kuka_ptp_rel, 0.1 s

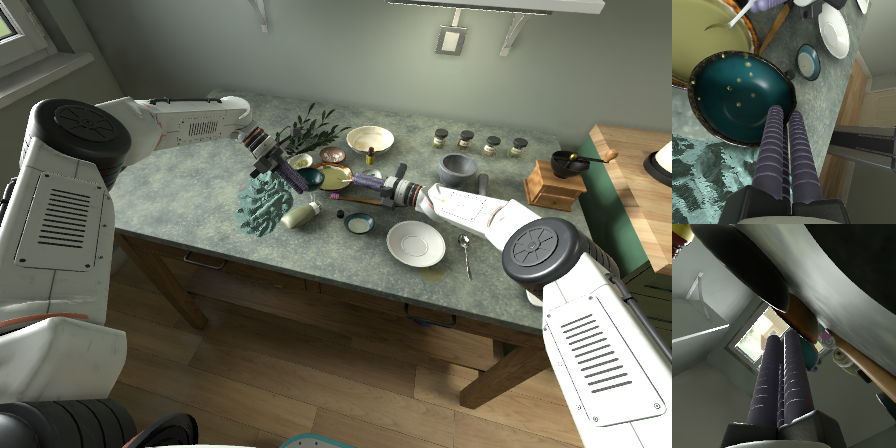R joints 85 -1 33 37 87 -62 -24, 816 142 51, 27 95 -12, -3 -11 -99, 8. L joints 103 38 41 56 19 -90 158, 711 274 79, -11 -72 -68, -54 -53 65, 10. Torso joints 755. Camera 134 23 650, 63 17 -76, 26 -96 0

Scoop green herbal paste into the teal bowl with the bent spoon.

R: GRIP(0.0)
L: GRIP(0.5)
